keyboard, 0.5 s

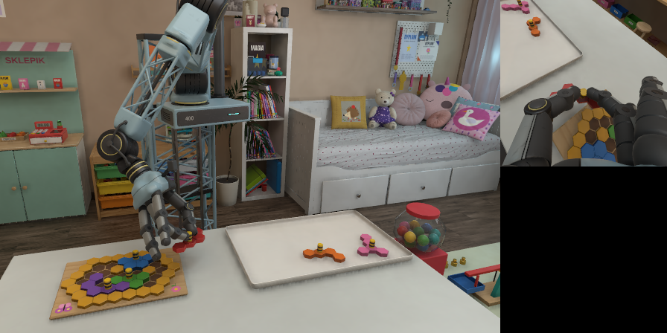R -152 431 766, 66 65 -37, -41 -11 -91, 9, tips 0 -17 176, 30 108 170, 0 15 178, -30 95 176. Camera 541, 1 32 95, 100 -2 0

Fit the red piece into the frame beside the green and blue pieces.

> a61 f16 s42 q24 x9
